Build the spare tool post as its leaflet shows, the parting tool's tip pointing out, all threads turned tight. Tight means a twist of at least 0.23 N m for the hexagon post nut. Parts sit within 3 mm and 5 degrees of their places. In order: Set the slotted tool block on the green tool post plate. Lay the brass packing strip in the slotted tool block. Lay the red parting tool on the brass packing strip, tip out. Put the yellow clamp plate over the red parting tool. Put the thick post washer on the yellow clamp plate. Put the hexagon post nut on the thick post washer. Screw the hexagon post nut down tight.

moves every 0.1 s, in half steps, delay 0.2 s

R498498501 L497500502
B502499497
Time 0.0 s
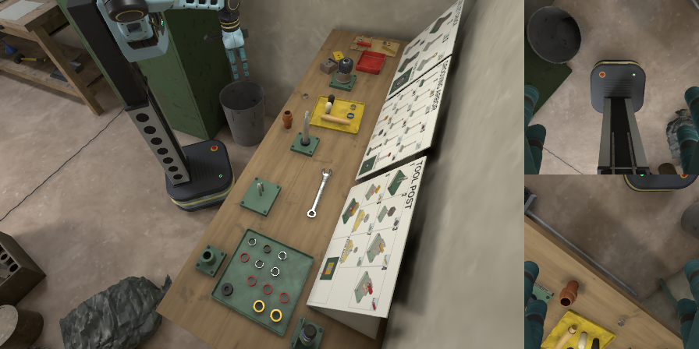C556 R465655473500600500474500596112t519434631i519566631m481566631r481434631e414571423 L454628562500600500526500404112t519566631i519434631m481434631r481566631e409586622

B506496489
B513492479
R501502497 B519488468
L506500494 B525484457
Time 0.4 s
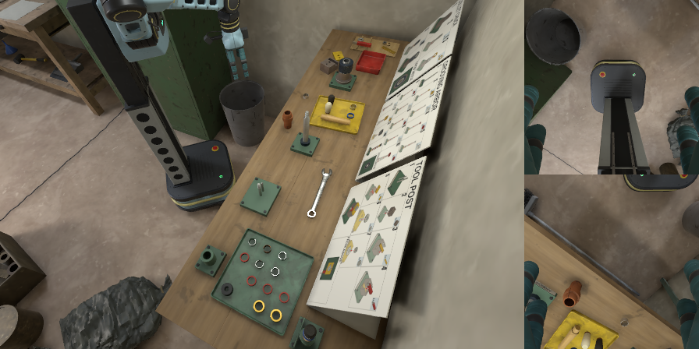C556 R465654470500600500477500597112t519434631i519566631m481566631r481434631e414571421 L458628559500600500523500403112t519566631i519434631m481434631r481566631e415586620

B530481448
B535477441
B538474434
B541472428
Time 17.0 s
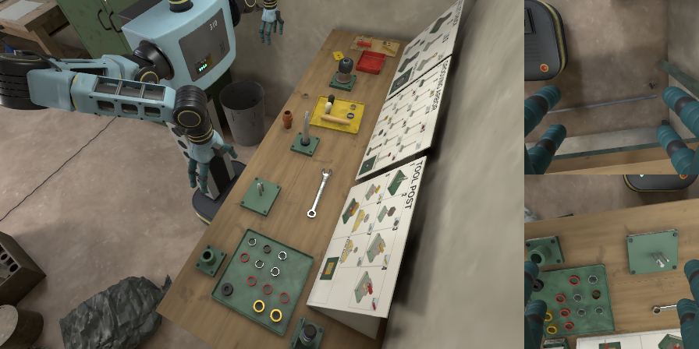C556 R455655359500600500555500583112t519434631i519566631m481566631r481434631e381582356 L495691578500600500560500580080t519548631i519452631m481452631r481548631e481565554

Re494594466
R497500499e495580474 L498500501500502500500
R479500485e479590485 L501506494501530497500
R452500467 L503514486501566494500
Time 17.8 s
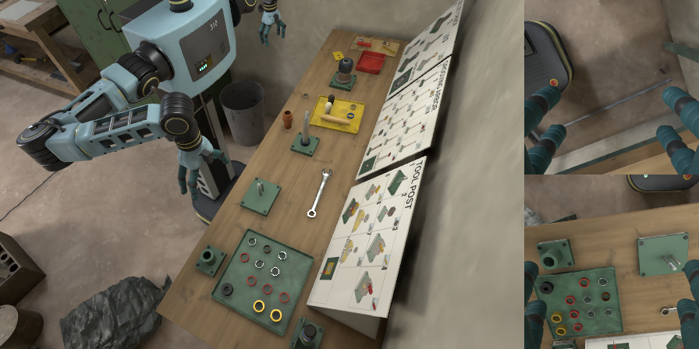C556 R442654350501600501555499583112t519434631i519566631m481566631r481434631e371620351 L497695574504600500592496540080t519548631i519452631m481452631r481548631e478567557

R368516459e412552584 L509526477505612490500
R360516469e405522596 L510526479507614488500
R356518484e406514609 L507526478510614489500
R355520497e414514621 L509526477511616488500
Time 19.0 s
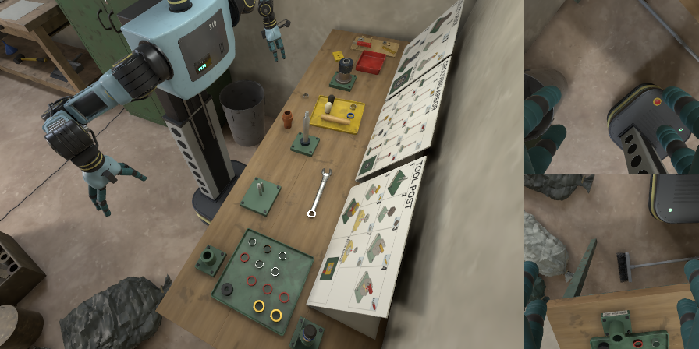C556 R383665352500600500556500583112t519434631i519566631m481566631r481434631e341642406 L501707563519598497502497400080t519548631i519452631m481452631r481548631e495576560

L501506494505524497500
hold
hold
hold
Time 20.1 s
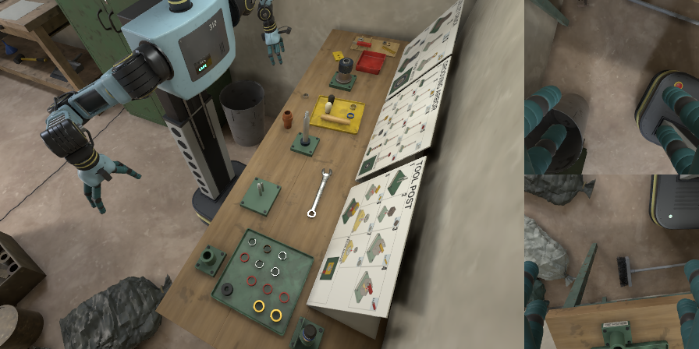C556 R381666353500600500556500583112t519434631i519566631m481566631r481434631e341642409 L502708562521598497485500401080t519548631i519452631m481452631r481548631e500579559

hold
hold
B500502500
B502509502
B504521505
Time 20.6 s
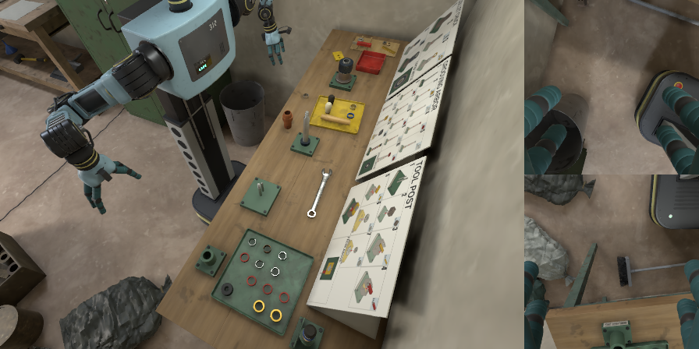C556 R381666353500600500556500583112t519434631i519566631m481566631r481434631e341642410 L502708562521598497485500401080t519548631i519452631m481452631r481548631e501579559

B506535508
B508546510
B509553511
B510556512
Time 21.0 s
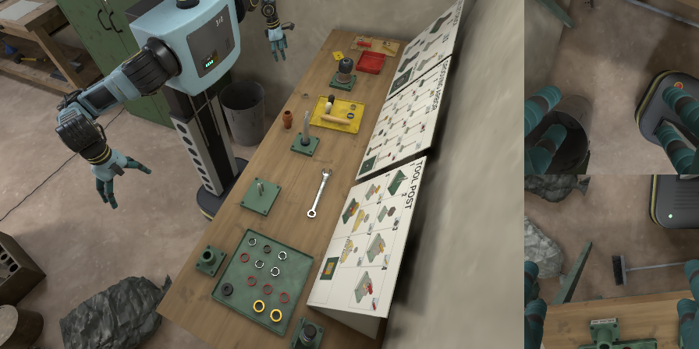C556 R393666362500600500554500584112t519434631i519566631m481566631r481434631e352642418 L509708573521598498487500401080t519548631i519452631m481452631r481548631e508579571

B510555512
B509551511
B507543509
B505533507
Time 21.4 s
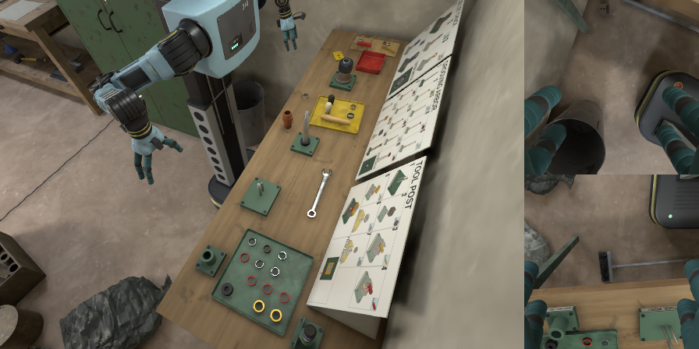C556 R417666381500600500550500586112t519434631i519566631m481566631r481434631e371642433 L524709597521598498491500400080t519548631i519452631m481452631r481548631e521579591

B503520505
hold
hold
hold
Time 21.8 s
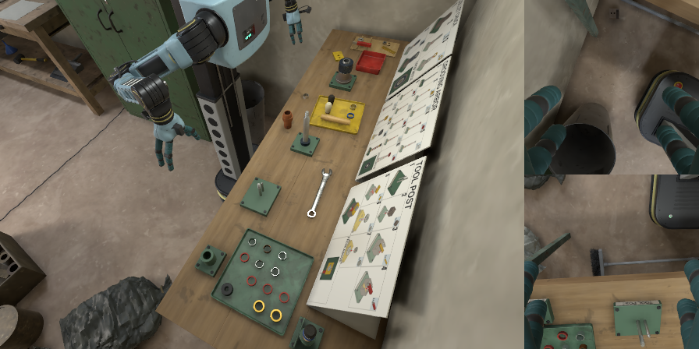C556 R422666386500600500549500587112t519434631i519566631m481566631r481434631e378642439 L527709604521598498492499400080t519548631i519452631m481452631r481548631e526579600

hold
hold
hold
hold
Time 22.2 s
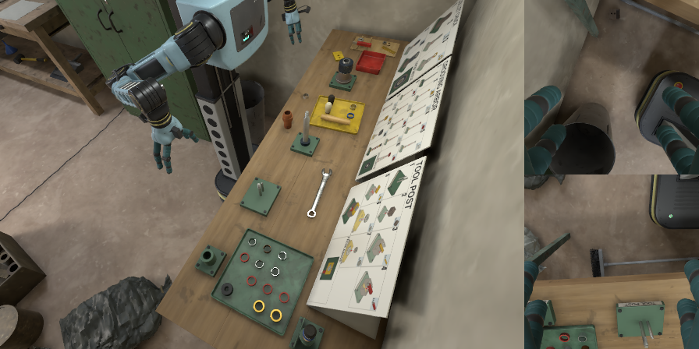C556 R422666385500600500550500587112t519434631i519566631m481566631r481434631e378642439 L527708603521598498492500400080t519548631i519452631m481452631r481548631e526579599

hold
hold
hold
R500504500 L500504500
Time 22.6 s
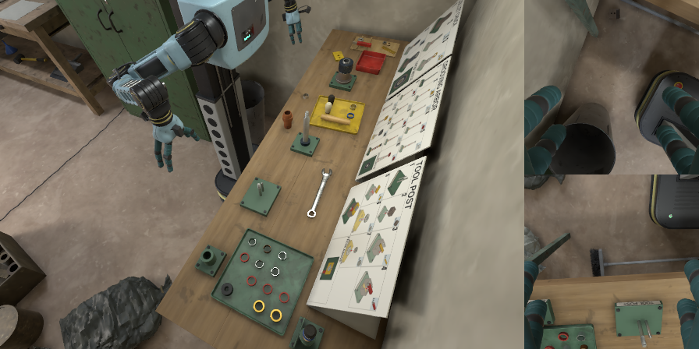C556 R422666386500600500550500587112t519434631i519566631m481566631r481434631e378642439 L527708603521598498492500400080t519548631i519452631m481452631r481548631e526579599

R501510502e500510500 L501512502e500510500
R500518500e500520500 L500520500e500520500
R502528499e501530497 L502528499e499528498
R501536497e501538497 L501534497e499534498
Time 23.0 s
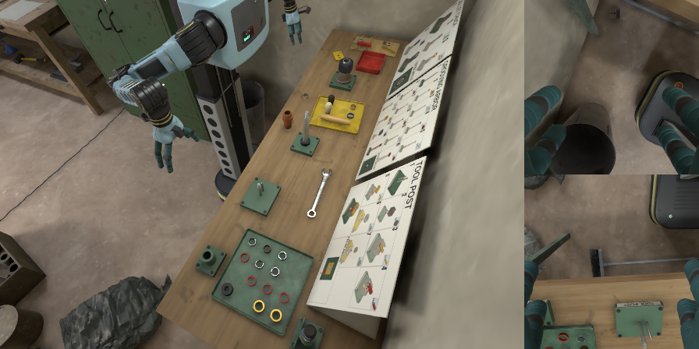C556 R422668386500600500549500587112t519434631i519566631m481566631r481434631e378643439 L527711603521598498492500400080t519548631i519452631m481452631r481548631e526581600

R502546499e500546500 L502544499e499544498
R500552500e500552500 L500552500e500552500
R500560500e499556503 L500560500e501560502
R500566500e501560504 L500566500e505566504
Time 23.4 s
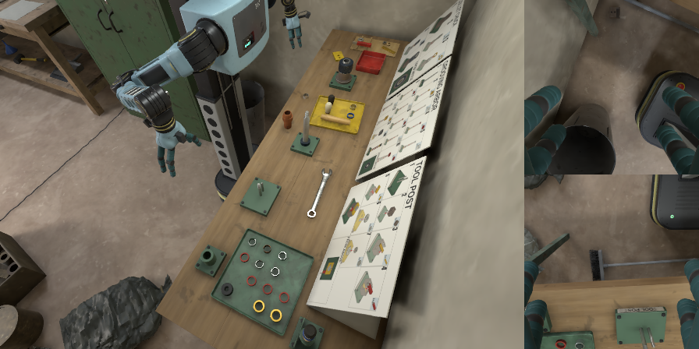C556 R422674386500600500550500587112t519434631i519566631m481566631r481434631e378650439 L527717603521598498492500400080t519548631i519452631m481452631r481548631e526587600

R500568500e501560504 L500568500e506568506
R502562499e501558502 L502562499e504562502
R502560499e501556502 L502560499e503560501
R502558499e500556500 L502556499e500556500
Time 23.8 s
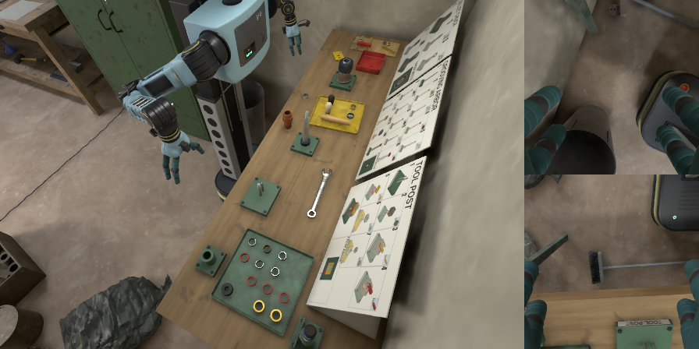C556 R422686386500600500550500587112t519434631i519566631m481566631r481434631e378660440 L527729603521598498492500400080t519548631i519452631m481452631r481548631e527598600

R500558500e500556500 L500556500e500556500
R500556500e500556500 L500556500e500556500
R500554500e500556500 L500554500e500554500
R500556500e500556500 L500556500e500556500
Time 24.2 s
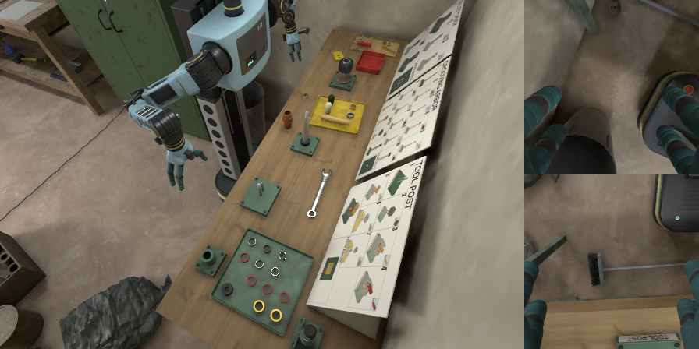C556 R422694386500600500549500587112t519434631i519566631m481566631r481434631e378669440 L527737603521598498492500400080t519548631i519452631m481452631r481548631e527607600

R501558497e500558500 L500558500e500558500
R501558497e500558500 L499556498e500556500
R502554499e500556500 L501554497e500554500
R500552500e500554500 L502552499e500552500
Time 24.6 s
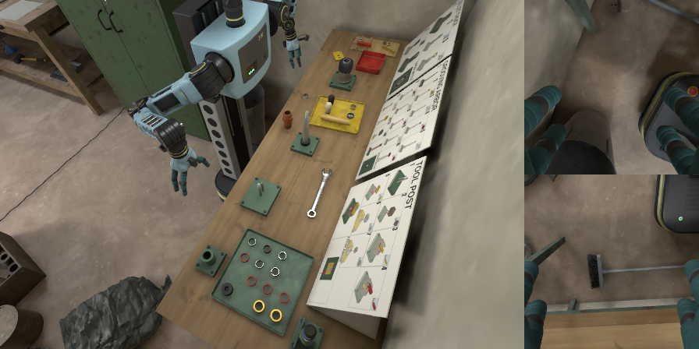C556 R422704386500600500550500587112t519434631i519566631m481566631r481434631e378678440 L527746603521598498492500400080t519548631i519452631m481452631r481548631e527617600

R500552500e500552500 L502552499e500552500
R500552500e500552500 L500552500e500552500
R500554500e500552500 L500552500e500554500
R500554500e500554500 L500552500e500554500
